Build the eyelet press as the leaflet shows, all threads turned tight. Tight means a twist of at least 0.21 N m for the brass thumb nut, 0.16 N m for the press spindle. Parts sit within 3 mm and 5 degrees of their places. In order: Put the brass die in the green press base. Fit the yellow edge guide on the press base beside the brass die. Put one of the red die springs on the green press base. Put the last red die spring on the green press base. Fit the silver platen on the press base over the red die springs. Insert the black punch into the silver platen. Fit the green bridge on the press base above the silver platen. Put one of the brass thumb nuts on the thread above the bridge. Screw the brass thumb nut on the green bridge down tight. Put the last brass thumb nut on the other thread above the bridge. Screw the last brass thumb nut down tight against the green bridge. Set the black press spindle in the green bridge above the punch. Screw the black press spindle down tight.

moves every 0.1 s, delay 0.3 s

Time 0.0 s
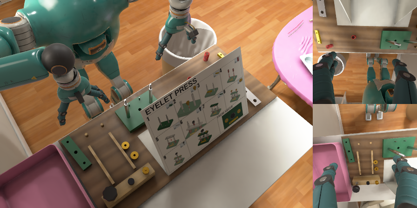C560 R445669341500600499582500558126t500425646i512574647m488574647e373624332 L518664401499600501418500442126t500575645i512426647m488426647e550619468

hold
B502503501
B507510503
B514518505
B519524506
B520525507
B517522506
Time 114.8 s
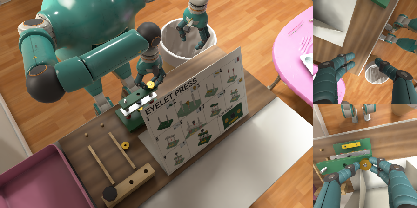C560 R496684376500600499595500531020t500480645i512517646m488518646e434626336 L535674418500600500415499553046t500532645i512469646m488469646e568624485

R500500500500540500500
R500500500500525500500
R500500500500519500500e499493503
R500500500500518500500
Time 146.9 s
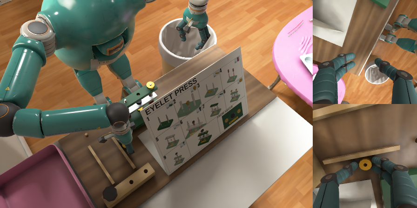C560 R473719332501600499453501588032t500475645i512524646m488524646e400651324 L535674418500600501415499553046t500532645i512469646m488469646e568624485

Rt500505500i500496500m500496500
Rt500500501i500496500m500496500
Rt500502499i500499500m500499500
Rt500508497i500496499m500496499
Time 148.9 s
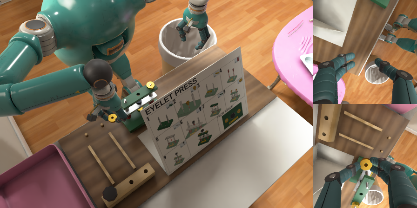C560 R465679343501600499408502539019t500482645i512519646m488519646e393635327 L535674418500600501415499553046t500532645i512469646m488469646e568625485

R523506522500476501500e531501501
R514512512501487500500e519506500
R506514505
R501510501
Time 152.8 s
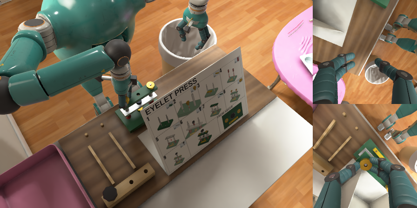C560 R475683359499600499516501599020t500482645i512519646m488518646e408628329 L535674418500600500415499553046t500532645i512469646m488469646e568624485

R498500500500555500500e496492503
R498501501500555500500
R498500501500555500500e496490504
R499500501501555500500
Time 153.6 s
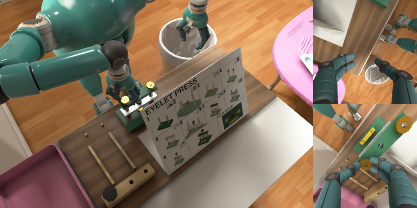C560 R474683359501600501597500474020t500482645i512519646m488518646e405621331 L535674418500600500415499553046t500532645i512469646m488469646e568624485

R500500501501555500500
R500501501501555500500
R500501501500555500500e501489507
R501500501500555500500
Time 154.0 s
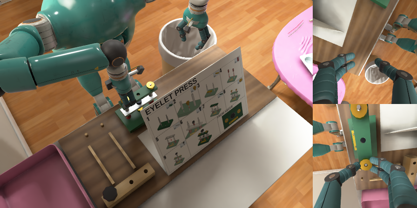C560 R474683360502600501546500411020t500482645i512519646m488518646e404617333 L535674418500600500415499553046t500532645i512469646m488469646e568624485

R501500501500555500500
R501501500500551500500e502488507
R500500500500532500500
R500500500500511500500
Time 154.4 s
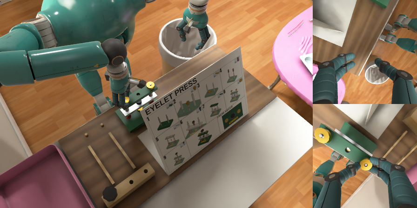C560 R475683360503600499465500406020t500482645i512519646m488518646e404613335 L535674418500600501415499553046t500532645i512469646m488469646e568625485

hold
hold
R500500500501498501500t500505499i500496499m500496499
R499500500501492502500t500501500i500499500m500499500
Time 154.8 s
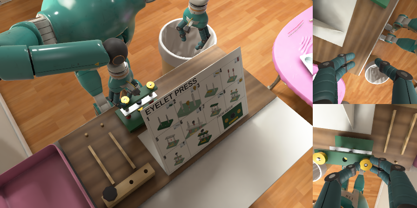C560 R475683360502600498432500427020t500482645i512519646m488518646e405610337 L535674418500600501415499553046t500532645i512469646m488469646e568624485

R499500499501473501500t500499500i500502500m500502500
R499500499500454501500t500498500i500503500m500503500
R499500499500445500500t500497500i500504500m500504500e500509495
R500500499500443500500t500495499i500505500m500505500
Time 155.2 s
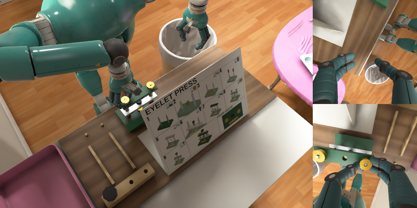C560 R475683360501600499440500420021t500481646i512520646m488519646e405610337 L535674418500600501415499553046t500532645i512469646m488469646e568624485

R499500499500443500500t500494499i500503500
R499500500500443500500t500496500m500503500e500509495
R500500500500444500500
R500500500500444500500
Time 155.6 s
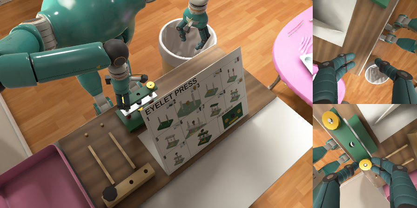C560 R474683360500600500518500402030t500476645i512524646m488523646e405615334 L535674418500600500415499553046t500532645i512469646m488469646e568625485

R500500499500443500500e501508496
R500500499500443500500i500501500
R500500500500443500500
R500500500500444500500e501508497
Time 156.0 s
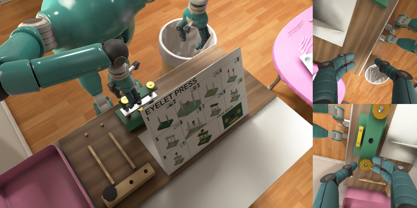C560 R474683360500600500586500449035t500473645i512525646m488525646e405619332 L535674418500600500415499553046t500532645i512469646m488469646e568624485

R500500500500444500500
R500500499499443500500
R501500499500443500500e501507497
R501500500500444500500
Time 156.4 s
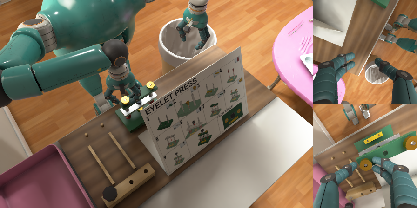C560 R474683359500600499595500532035t500473645i512526646m488525646e406623330 L535674418500600501415499553046t500532645i512469646m488469646e568624485

R501500500500443500500
R500500500500443500500e502507498
R500500500500444500500
R501500500499443500500
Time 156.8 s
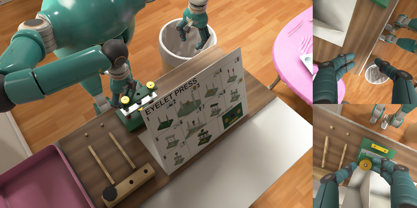C560 R474683359501600499537501593035t500473645i512526646m488525646e406627329 L535674418500600500415499553046t500532645i512469646m488469646e568624485

R501501500499443500500e503507498
R500500501500444500500
R500500501500443500500
R500500500500443500500e502508498
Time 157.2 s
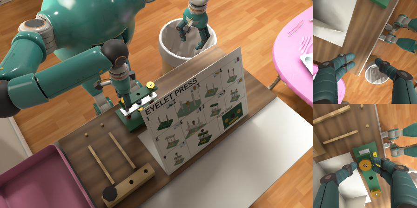C560 R475683359501600499453502588035t500473645i512526646m488525646e407631328 L535674418500600501415499553046t500532645i512469646m488469646e568624485

R501500500500444500500
R500500501500448500500
R500500501500467500500
hold
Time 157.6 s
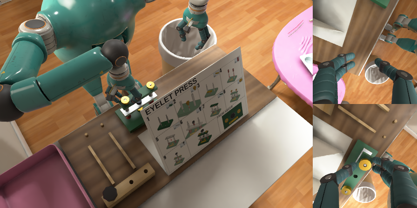C560 R475683359501600499402501522035t500473645i512526646m488525646e408634327 L535674418500600500415499553046t500532645i512469646m488469646e568624485

R500500500500498500500
hold
hold
R500500499499502500500t500504500i500496500m500496500
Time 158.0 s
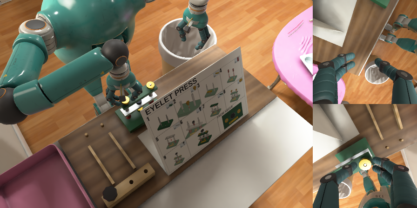C560 R475683359501600500402501482035t500473645i512526646m488525646e409637326 L535674418500600501415499553046t500532645i512469646m488469646e568624485

R500500499499503500500t500505500
Rt500505500i500496500m500495500
R500500500500503500500t500505500i500496500m500495500
R500500500500509500500t500505500i500496500m500495500e499496501
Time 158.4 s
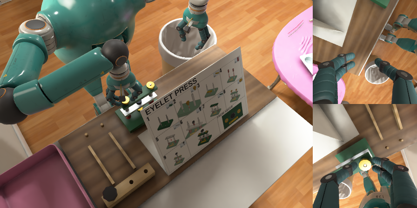C560 R475683359501600499401501483032t500475645i512524646m488524646e409637326 L535674418500600501415499553046t500532645i512469646m488469646e568624485

R500500500500518500500t500499500i500496500m500495500
R499500500500534500500t500499500i500496500m500501500
R499500499500548500500t500504498i500499499m500498499e498492502
R500500499500554500500t500510497i500497499m500496499
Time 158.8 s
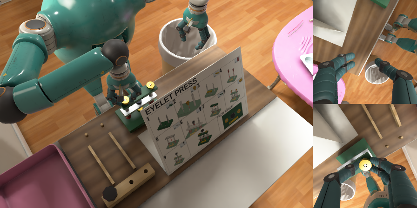C560 R475683359501600499400501494023t500479646i512520646m488519647e409636326 L535674418500600501415499553046t500532645i512469646m488469646e568624485

R500500499500555500500t500514496i500494498m500492498e497491502
R500500500500555500500i500494498m500491497
R499500500500555500500t500509497i500495498
R499500500501556500500t500507498i500497499m500492497e497491503
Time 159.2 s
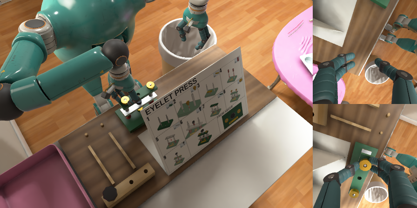C560 R475683359500600499428501569021t500481645i512517646m488520647e408632327 L535674418500600501415499553046t500532645i512469646m488469646e568624485

R499500500501556500500
R499500500500555500500
R500500500500555500500e497490503
R500500500500556500500
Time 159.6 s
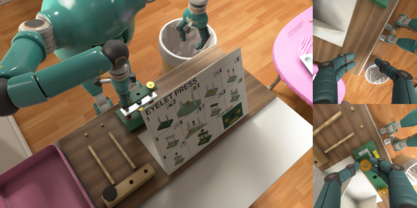C560 R474683359500600499493501600020t500481645i512517646m488520647e407630328 L535674418500600501415499553046t500532645i512469646m488469646e568624485

R499500500500556500500
R500500500500556500500e497491503
R500500500500556500500
R500500500500555500500i500495498m500491497
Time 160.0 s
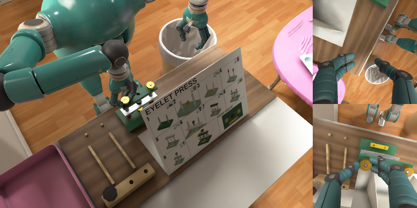C560 R474683359500600500577500564021t500481645i512518646m488520647e406625330 L535674418500600500415499553046t500532645i512469646m488469646e568624485

R500500499500555500500t500509497i500494498m500490497e498491504
R500500499500556500500i500493498m500489497
R500500499500556500500
R499500499500555500500t500510496e498491504
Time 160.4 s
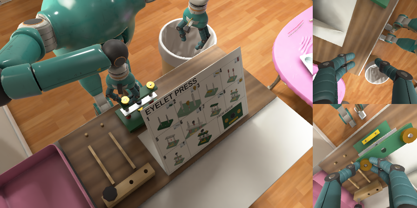C560 R474683360500600500600500496020t500481645i512518646m488520647e405623331 L535674418500600501415499553046t500532645i512469646m488469646e568624485

R499500499500555500500i500494498
R499500499500555500500e499489506
R499501499500556500500
R499501499500556500500
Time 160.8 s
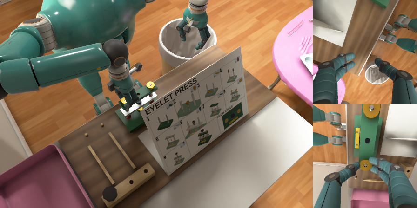C560 R474683360501600500555499416020t500481645i512517646m488519647e405618333 L535674418500600500415499553046t500532645i512469646m488469646e568624485

R499500499500556500500e500490506
R499500499500555500500
R499501500500552500500
R499500500500532501500
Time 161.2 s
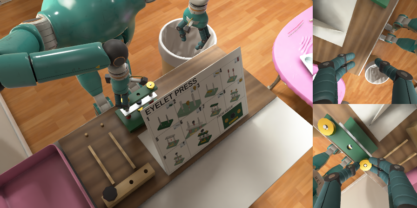C560 R475684360502600500484500401020t500481645i512517646m488519647e405615335 L535674418500600501415499553046t500532645i512469646m488469646e568625485

R499500500500511501500
hold
R498500500500500500500
Rt500508498i500496499m500493498
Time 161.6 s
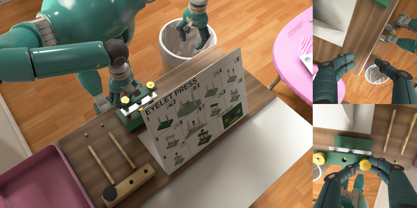C560 R475684359501600499431500427020t500480645i512517646m488518647e405611337 L535674418500600501415499553046t500532645i512469646m488469646e568625485

R499500500500498500500t500503499i500499499m500498499
R499500500500492501500t500499500i500501500m500501500e500499500
R499500501500473501500t500498500i500502500m500502500
R499500501500453500500t500497500i500504500m500504500e500508495
R499501500500444500500t500497500i500504500m500505500
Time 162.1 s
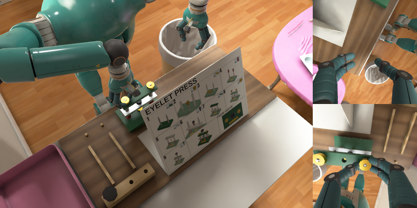C560 R475683359501600499434500425022t500479646i512517646m488519647e405611337 L535674418500600500415499553046t500532645i512469646m488469646e568624485

R500500500500443500500t500496499i500506500m500505500e500509495
R500500500500443500500t500497500
R499500500500443500500i500503501
R499500500500443500500e501508496
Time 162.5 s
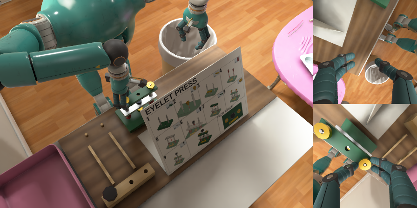C560 R474684360501600499495499400029t500476646i512521646m488523647e405614335 L535674418500600501415499553046t500532645i512469646m488469646e568624485

R500500500500443500500
R500500500500443500500
R500501499500443501500e502509496
R500500499499443500500
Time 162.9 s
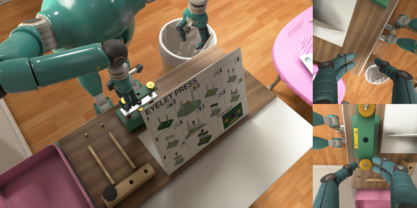C560 R474683360501600499580499439035t500473646i512525647m488525647e405619332 L535674418500600500415499553046t500532645i512469646m488469646e568624485

R500500500499444500500
R500500500500444500500e501507497
R501500499500443500500
R501500499500443500500
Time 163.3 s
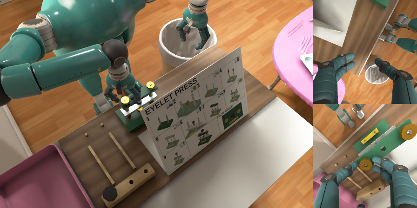C560 R474683359501600499599499511035t500473646i512525647m488525647e405622331 L535674418500600501415499553046t500532645i512469646m488469646e568624485

R500500500500443500500e502507498
R500500500500443500500
R500500500499443500500
R501500500499443500500e503509497
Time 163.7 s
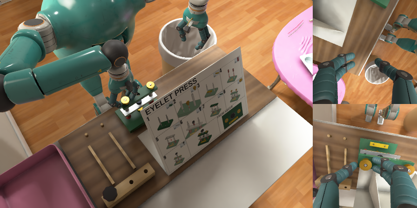C560 R474684359501600499547500588035t500473646i512525647m488525647e406627329 L535674418500600501415499553046t500532645i512469646m488469646e568624485

R501500500500443500500
R501500500500444500500e503508498
R500501501500443500500
R500500501499443500500e503505499
